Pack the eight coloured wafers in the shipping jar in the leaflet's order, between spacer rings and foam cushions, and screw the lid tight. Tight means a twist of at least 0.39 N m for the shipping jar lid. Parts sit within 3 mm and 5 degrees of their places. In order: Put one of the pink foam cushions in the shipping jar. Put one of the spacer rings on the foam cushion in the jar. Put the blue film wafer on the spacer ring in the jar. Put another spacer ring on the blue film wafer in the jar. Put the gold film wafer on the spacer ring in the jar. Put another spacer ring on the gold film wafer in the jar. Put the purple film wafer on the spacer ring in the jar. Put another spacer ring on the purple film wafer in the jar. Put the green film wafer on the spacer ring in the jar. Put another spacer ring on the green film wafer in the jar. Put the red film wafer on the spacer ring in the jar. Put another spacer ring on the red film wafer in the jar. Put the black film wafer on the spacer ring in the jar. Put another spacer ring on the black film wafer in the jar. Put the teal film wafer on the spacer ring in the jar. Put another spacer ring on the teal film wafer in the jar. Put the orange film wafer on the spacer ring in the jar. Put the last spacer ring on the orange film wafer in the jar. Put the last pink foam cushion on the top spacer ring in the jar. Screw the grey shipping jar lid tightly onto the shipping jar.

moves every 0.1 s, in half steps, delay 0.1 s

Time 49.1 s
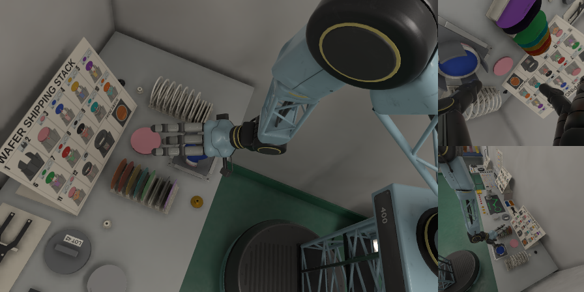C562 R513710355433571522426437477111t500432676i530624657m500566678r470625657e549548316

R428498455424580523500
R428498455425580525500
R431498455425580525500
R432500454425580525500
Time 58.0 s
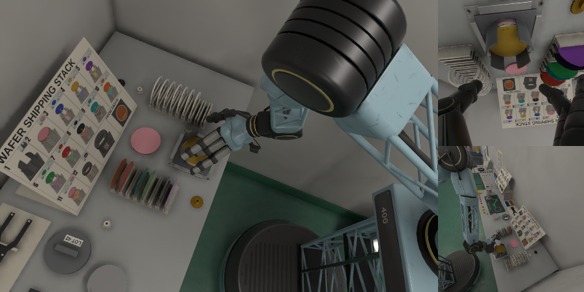C562 R528714367435573519454482413111t500432676i530622659m500566678r470624657e541560313

R496492544434576521500
R498498550433578522500r500501499
R497498553433576522500
R495498557433574522500
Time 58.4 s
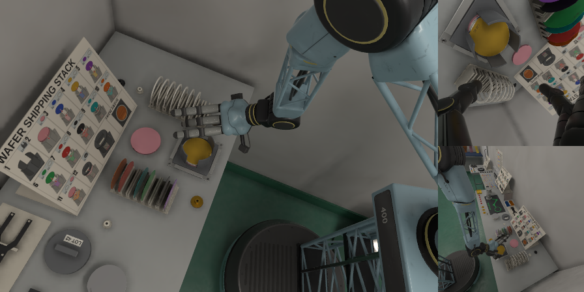C562 R527712376435573521425443466111t500432676i530624657m500566678r470624658e555550331

R496498558433574522500
R495498557434574523500
R498498557434574523500
R499500556434574523500
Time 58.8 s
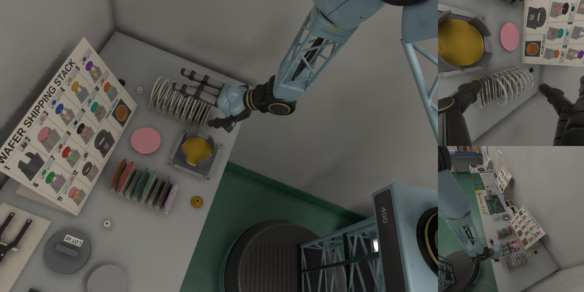C562 R525712388435572522437432537111t500432676i530624657m500566678r470623658e572547350

R498500554434574523500
R496500551433574526500
R498500547431576527500
R501502540433576526500
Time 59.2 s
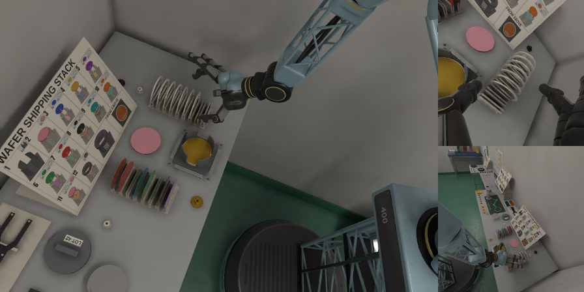C562 R525712399434572523484457589111t500432676i530624657m500566678r470623658e590549366

R500510532441566523500e574530556
R499524520452552518500
R497548514469532511500
R500570507485516506500
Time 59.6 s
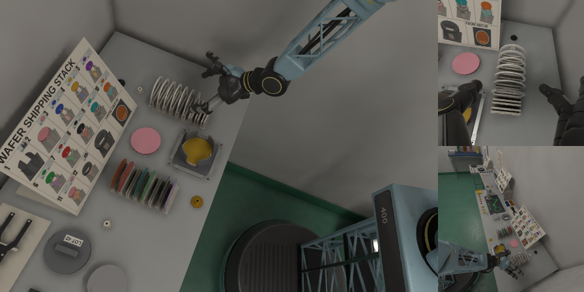C562 R525715405435572524530496595111t500432676i530624657m500566678r470623658e606555378

R499584503495506503500
R500582500
R502562499
R502538499
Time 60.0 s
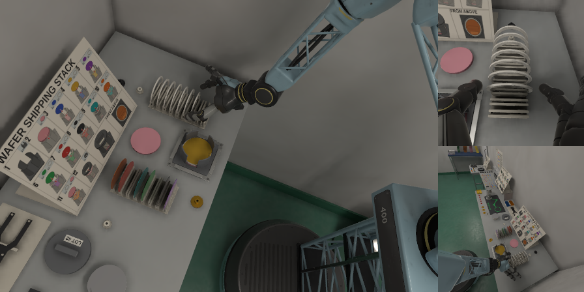C562 R525732406434571524535500594111t500432676i530624657m500566678r470623658e605570385

R502518499
R501506497
hold
hold
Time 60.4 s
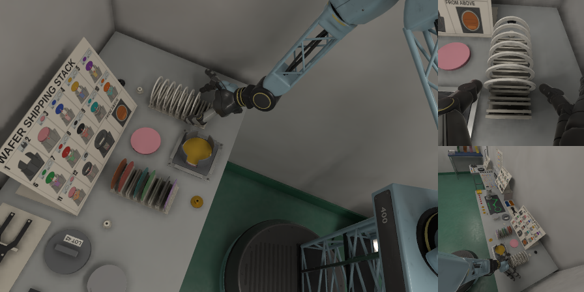C562 R525735406434571524534500594111t500432676i530624657m500566678r470623658e604575387

R500502500t500502500m500497500
R500506500t500506500m500494500
Rt500509500
Rt500504500m500494500
